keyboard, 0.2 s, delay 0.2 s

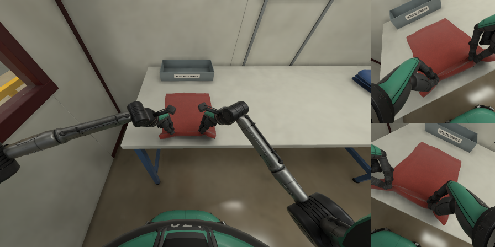R 78 491 366, -32 93 -17, -4 16 99, 0, tips 16 40 125, 24 51 126, 6 52 126, -10 43 56, -22 42 51. L -67 491 358, 32 93 -16, -5 -15 -99, 0, tips 15 -42 124, 23 -45 124, 6 -52 125, -10 -43 56, -22 -42 51. Base. Head 0 46. Camera 1340, 0 77 64, 100 0 0

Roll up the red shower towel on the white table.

R> r2 w1 k2 L> r2 w1 k2
